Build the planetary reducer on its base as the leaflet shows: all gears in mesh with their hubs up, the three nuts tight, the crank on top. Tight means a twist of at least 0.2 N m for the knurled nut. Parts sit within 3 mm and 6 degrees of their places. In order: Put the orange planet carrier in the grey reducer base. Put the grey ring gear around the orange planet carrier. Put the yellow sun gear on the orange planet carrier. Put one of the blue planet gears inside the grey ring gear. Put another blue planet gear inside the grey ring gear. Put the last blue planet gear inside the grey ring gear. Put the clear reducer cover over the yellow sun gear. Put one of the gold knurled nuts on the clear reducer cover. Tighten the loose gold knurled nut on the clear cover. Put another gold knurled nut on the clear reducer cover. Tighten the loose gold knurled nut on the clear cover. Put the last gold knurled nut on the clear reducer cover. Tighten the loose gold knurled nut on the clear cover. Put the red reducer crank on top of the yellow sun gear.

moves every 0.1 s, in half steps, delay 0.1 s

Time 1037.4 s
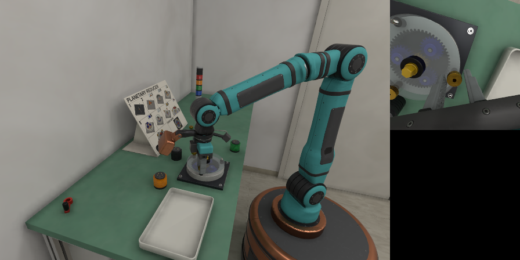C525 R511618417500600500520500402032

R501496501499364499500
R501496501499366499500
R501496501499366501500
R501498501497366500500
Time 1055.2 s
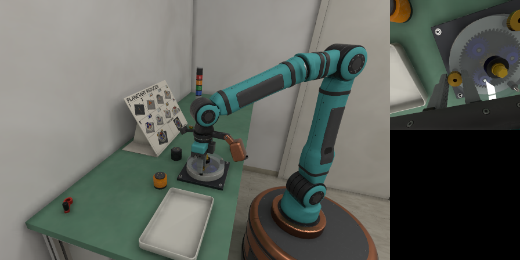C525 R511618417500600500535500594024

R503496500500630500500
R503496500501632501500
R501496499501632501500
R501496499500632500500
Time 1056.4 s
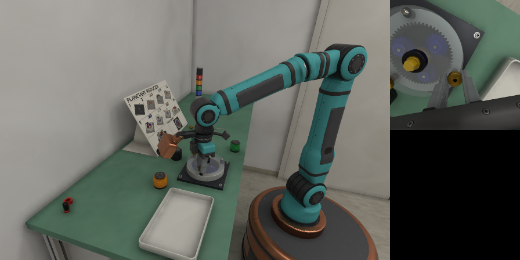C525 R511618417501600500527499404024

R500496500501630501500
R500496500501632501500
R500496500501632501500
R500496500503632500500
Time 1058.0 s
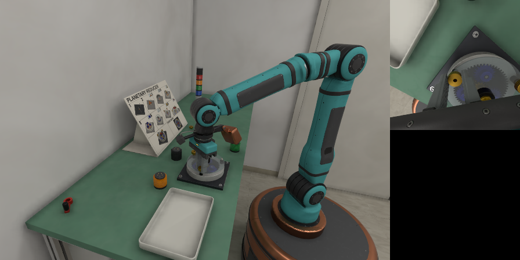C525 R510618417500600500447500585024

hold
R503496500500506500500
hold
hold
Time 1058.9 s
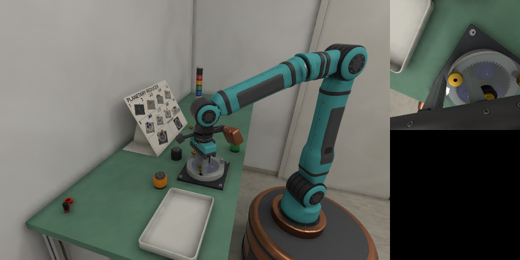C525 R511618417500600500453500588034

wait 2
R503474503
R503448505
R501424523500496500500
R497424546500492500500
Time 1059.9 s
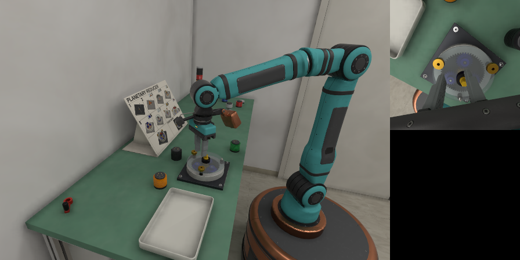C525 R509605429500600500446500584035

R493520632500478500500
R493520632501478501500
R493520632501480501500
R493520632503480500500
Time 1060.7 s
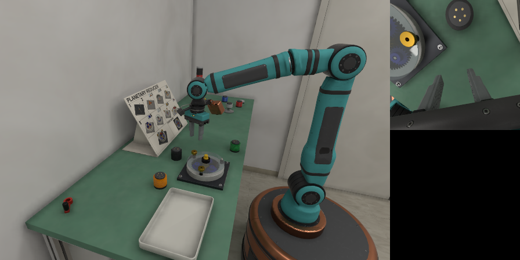C525 R506612471500600499427501569044

R493520632501478501500
R491520631503478500500
R491520631503480500500
R491520631503480500500
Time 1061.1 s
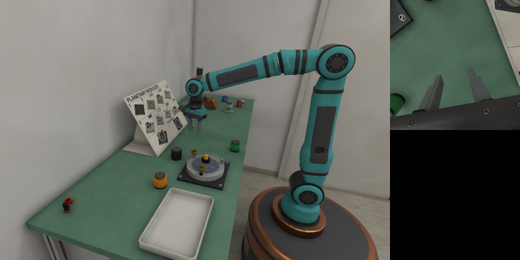C525 R504616497500600499417501556044

R491520631501480501500
R492520629501478501500
R493518622503480500500
R493518611503482500500
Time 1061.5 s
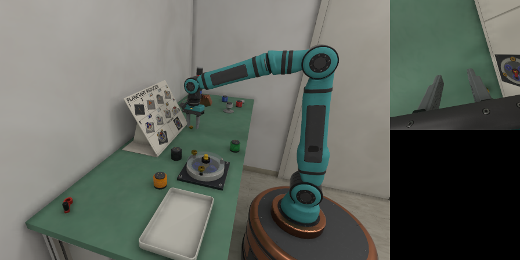C525 R502619520500600499411501545044

R494520591503486500500
R496524571
R497522548
R499516531
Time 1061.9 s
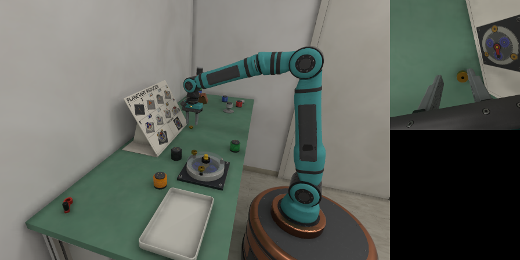C525 R501623537501600499407501537044

R500508516501500501500
R500502506
hold
hold
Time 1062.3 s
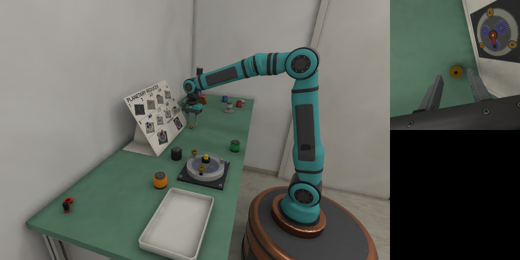C525 R500626542500600500407500537044

hold
hold
R500498497
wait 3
R500512497
R499526499
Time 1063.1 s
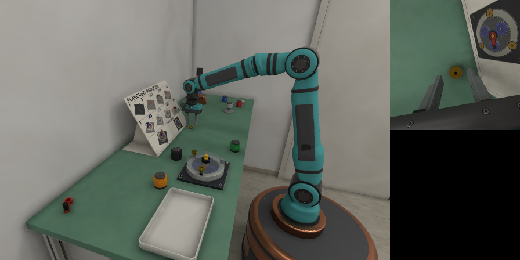C525 R500626542500600500407500537044

R499532499
R499526499
R501514499
hold
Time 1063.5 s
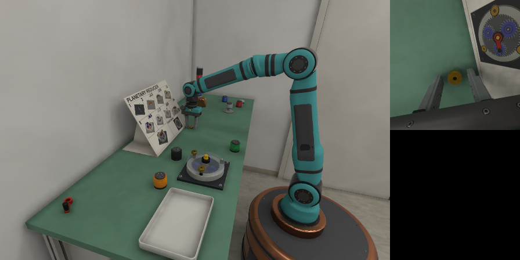C525 R499631542500600500407500537044

hold
R501496499500500500487
hold
hold
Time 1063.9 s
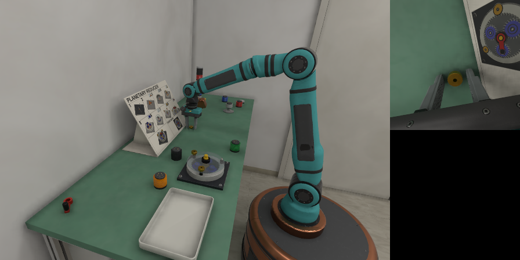C525 R500632542500600500407500537040

R501498499
R501498499500500500469
hold
hold
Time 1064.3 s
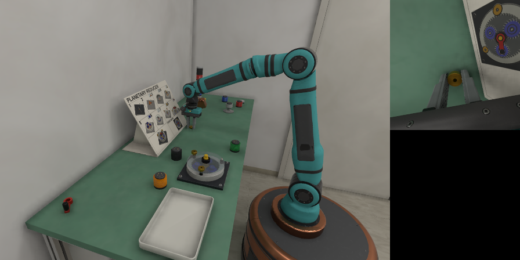C525 R500631542500600500407500537024

hold
R501494499
R501478499
R501460499
R501456499
R501462499
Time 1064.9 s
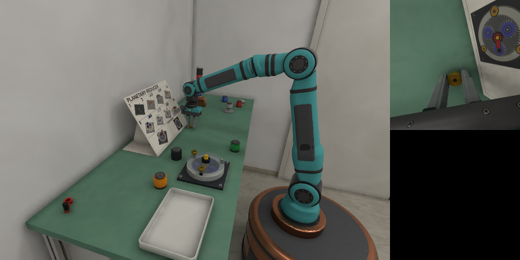C525 R500629542500600500407500537024

hold
R501488499
hold
hold
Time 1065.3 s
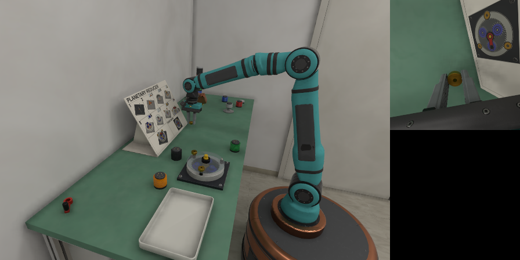C525 R500624542500600500407500537024

hold
R505486483500490500500
R512476462500478500500
R524472428501460501500
R532476400501446501500
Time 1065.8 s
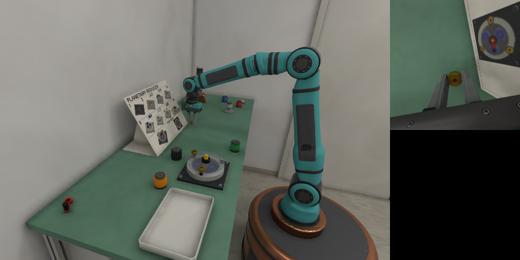C525 R500623539500600500405501532024

R538482381500434500500
R541484376500430500500
R541486376497428500500
R541484376497428500500
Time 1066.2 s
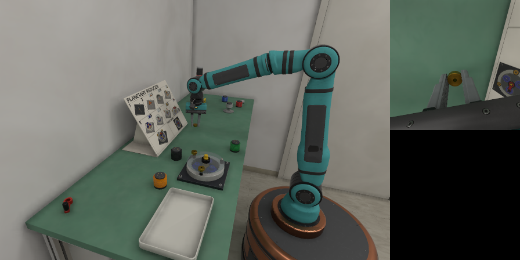C525 R506619520500600501400500495024

R541486376497428500500
R539484377500428500500
R539484377500428500500
R538484379497428500500
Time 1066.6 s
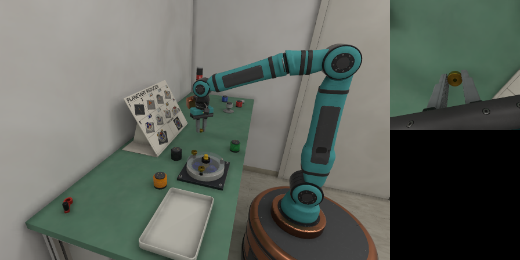C525 R513617499500600501412500452024

R538486381497428500500
R537486383497430500500
R538486384497430500500
R538484384497428500500
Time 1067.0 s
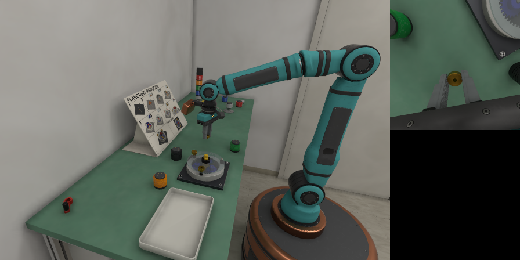C525 R519615480500600501437501422024

R537484386497428500500
R537484386499428499500
R534486392499434499500
R532488400497440500500
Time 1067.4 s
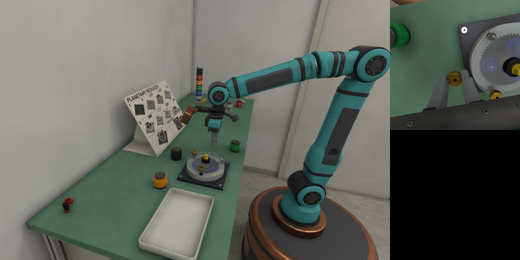C525 R527613457500600501482501402024

R529496416497454500500
R524504431497470500500
R517510448497484500500
R509512465
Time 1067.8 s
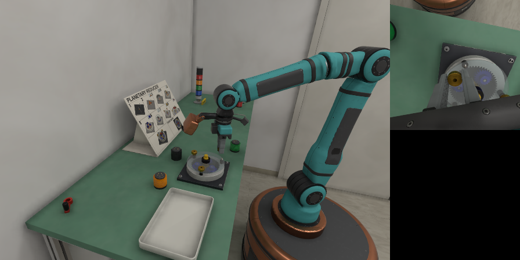C525 R532612442500600501513501401024

R506508481
R504502493500500500500
hold
hold
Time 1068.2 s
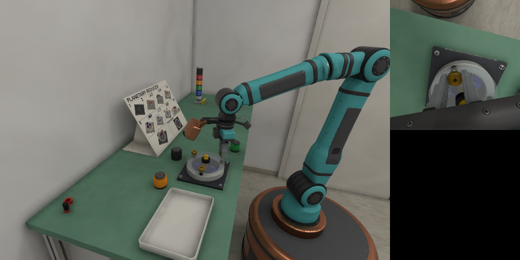C525 R533614437500600500516500401024

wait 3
R501498501
hold
hold
R501502501
R501506501
R501510501
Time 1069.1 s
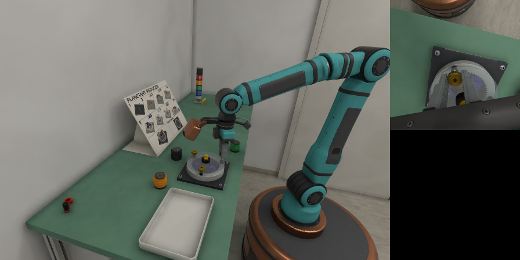C525 R533614437500600500516500401024

R501510501
R503508500
R503506500
R503506500
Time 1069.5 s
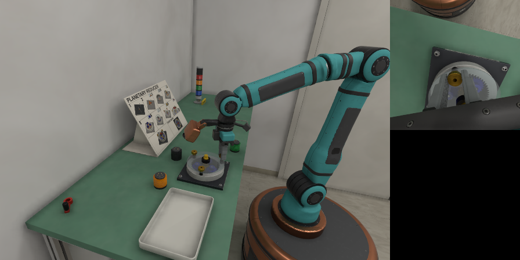C525 R533616437500600500516500401024

R501506501
hold
hold
R503502500500540500500
R503502500500582500500
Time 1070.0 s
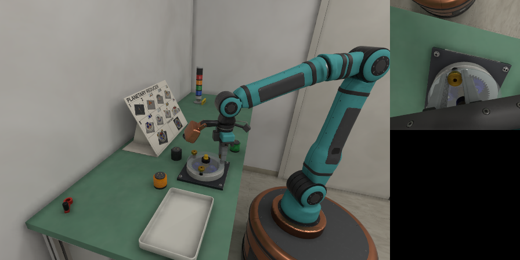C525 R533617437500600500516500401024

R503502500500610500500
R503502500500618500500
R503502500500620500500
R503502500500620500500
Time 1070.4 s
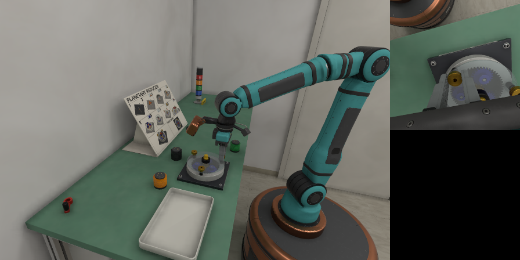C525 R533617437500600500469500405024

R503502500500620500500
R503502500500618500500
R503502500500620500500
R503502500500620500500
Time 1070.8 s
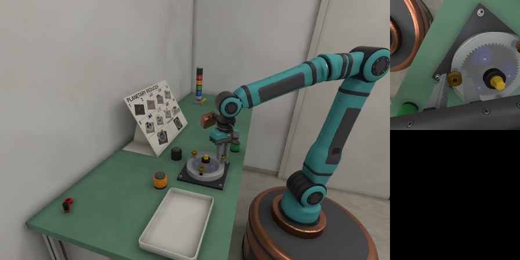C525 R533617437500600500413500451024

R503502500500620500500
R503502500501618499500
R503502500501618499500
R503502500500620500500
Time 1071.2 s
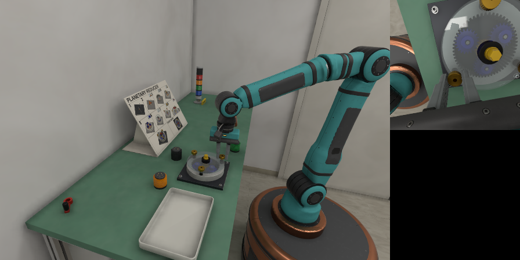C525 R533617437500600500405500530024

R503502500500620500500
R503500500500614500500
R503500500500578500500
R503500500500540500500
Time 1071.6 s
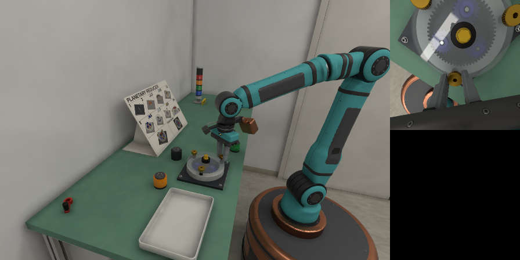C525 R533617437500600500442499581024

hold
hold
hold
R503502500500500500510
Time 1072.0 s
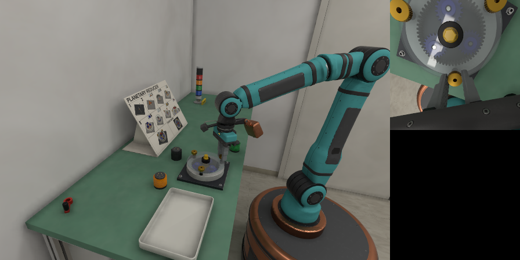C525 R533617437500600500464500593024

R503502500500500500508
hold
hold
R501496501500492500500
R501496501500454500500
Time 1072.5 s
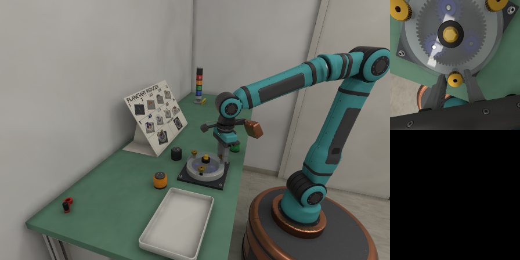C525 R533618437500600500464500593032

R501498501500410500500
R501498499500378500500
R501498499500368500500
R501498499500364500500
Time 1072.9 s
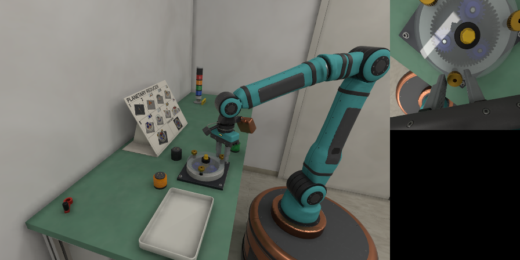C525 R533618438500600500428500569032

R503498500500364500500
R503498500500364500500
R503496500500366500500
R501498501499366501500
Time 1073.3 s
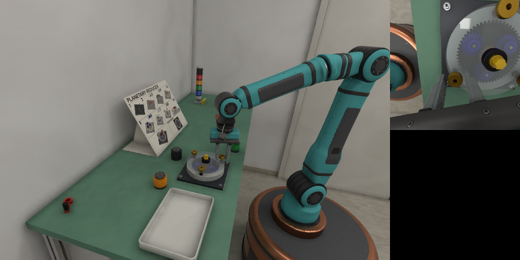C525 R533618437501600500400501492032

R501498501499366501500
R501498501499366501500
R503498500499364501500
R503498500499364501500
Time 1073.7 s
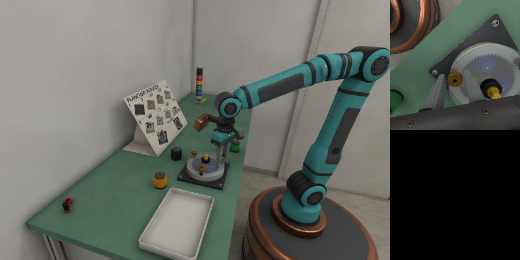C525 R533618437501600500438500421032

R503498500499364501500
R501496501500366500500
R501498501500366500500
R500498500500366500500
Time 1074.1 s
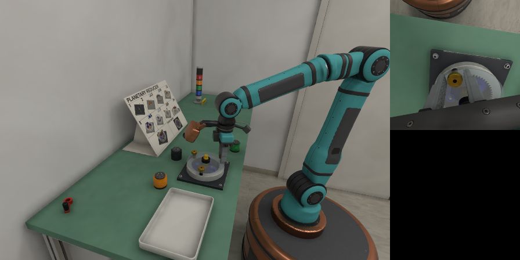C525 R533618437500600500518500402032

R503498500499366501500
R503498500497366500500
R503498500499364499500
R500498500500364500500
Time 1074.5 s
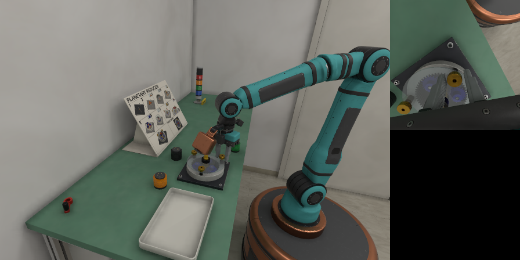C525 R533617437500600500585500447032

R500498500500364500500
R501498501500366500500
R501498501500366497500
R503498500501366499500
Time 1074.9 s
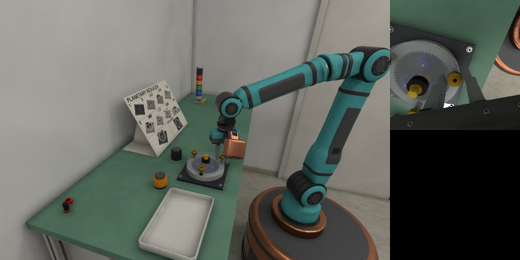C525 R533618437499600500596501528032

R503498500501366499500
R503498500500364500500
R501498501500372500500
R500498500500412500500
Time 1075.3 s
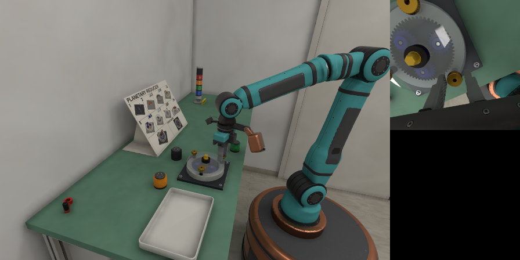C525 R533618437500600500553500585032

R501498499501456499500
hold
hold
hold
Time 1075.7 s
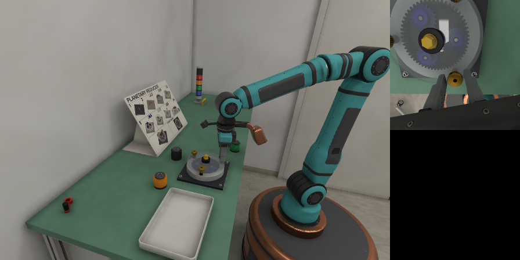C525 R533618437500600500505500600032

R501496501500502500468
hold
hold
hold
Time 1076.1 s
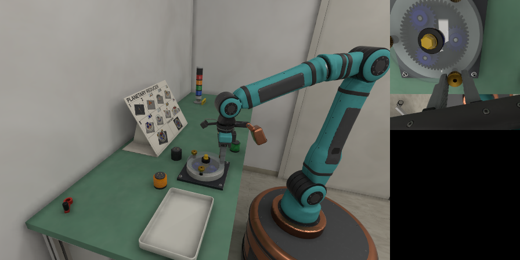C525 R533618437500600500506500600024

R503498500499508501500
R503498500499546501500
R503498500500590500500
R503498500500620500500
R503498500500632500500
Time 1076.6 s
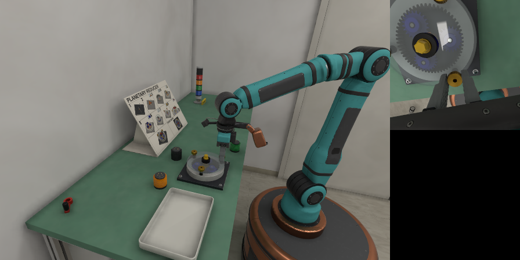C525 R533618437500600500522500598024

R503498500500634500500
R501498501500636500500
R501498501500636500500
R501496501501634501500
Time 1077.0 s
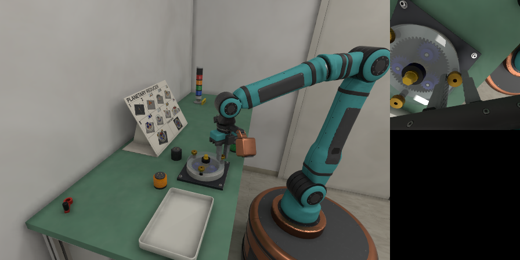C525 R533618437500600500590500543024

R503496500501634501500
R503496500501634501500
R503496500501636501500
R503496500501636501500
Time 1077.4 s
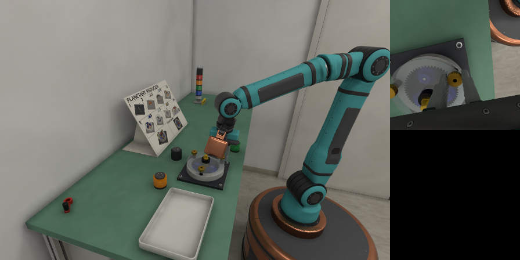C525 R533618437501600500592500461024

R503496500501636501500
R503496500501634501500
R503496500501634501500
R503496500501634501500
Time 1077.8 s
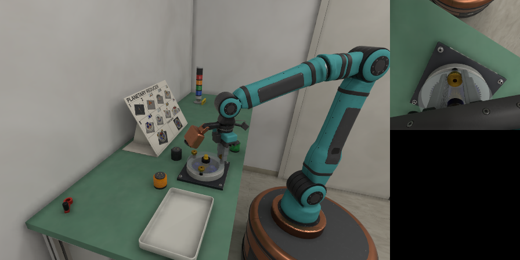C525 R533618437501600500542500409024

R503496500501636501500
R503496500501636501500
R503496500500634500500
R503496500500634500500
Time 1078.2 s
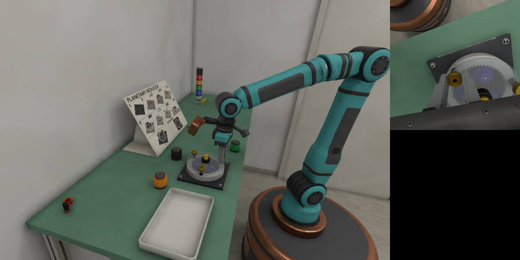C525 R533618437500600500452500412024

R503496500501634499500
R503496500501636499500
R503496500500636500500
R503496500500636500500
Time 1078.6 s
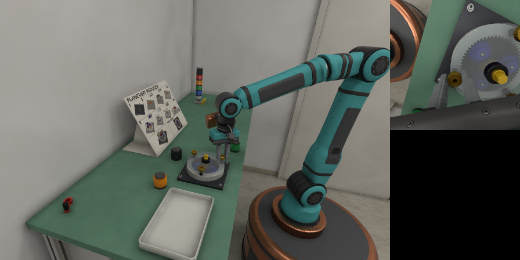C525 R533618438500600500403500477024

R503496500500634500500
R503496500500634500500
R503496500499634499500
R503496500499628499500
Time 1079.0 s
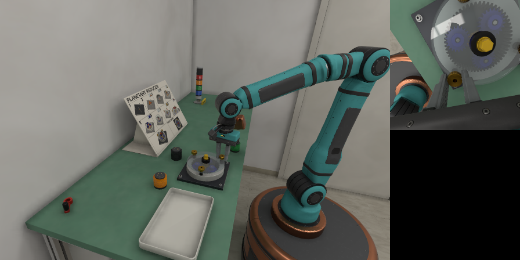C525 R533618438500600500418499557024

R503496500500590500500
hold
hold
hold
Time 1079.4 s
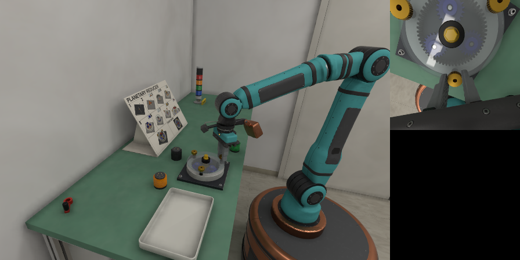C525 R533618438500600501464499593024

hold
R503496500500500500510
R503496500500500500508
hold
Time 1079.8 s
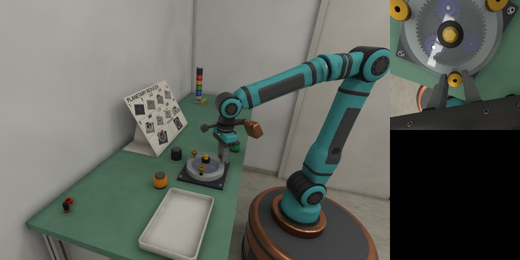C525 R533618437500600500464500593034

hold
R500498500500492500500
R500498500500454500500
R500498500500410500500
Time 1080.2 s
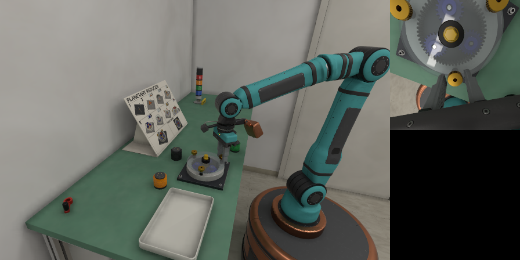C525 R533618437500600500463500593032

R503498500500378500500
R503498500500368500500
R503498500500366500500
R503498500500364500500
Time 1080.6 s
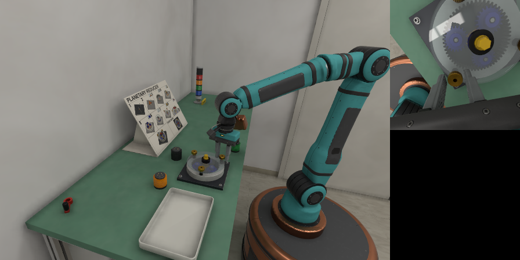C525 R533618437500600500410500544032

R503498500500364500500
R503498500500364500500
R500498500500366500500
R500498500499366501500
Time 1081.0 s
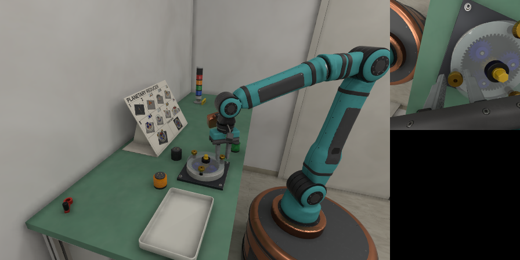C525 R533618437501600500407501462032

R501496501499366501500
R503496500499364501500
R503498500499364501500
R503498500499366501500
